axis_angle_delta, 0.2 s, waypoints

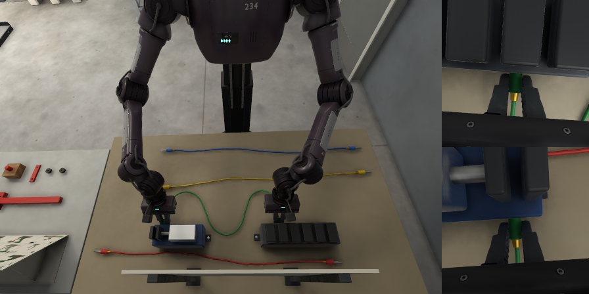R 597 -291 50, 36 0 -93, 2 -100 0, 15. L 597 129 50, 36 0 -93, 0 -100 0, 14. Base. Camera 789 -27 922, -50 -5 -86, 0 100 -6

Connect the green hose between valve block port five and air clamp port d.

right position: 1.0 0.0 0.0; rotation: 0.18 -0.93 -0.32 0.8; gripper: 0.0
left position: 0.8 0.0 0.1; rotation: -0.30 -0.95 0.13 0.8; gripper: 0.0
base: 0.0 0.0 0.0
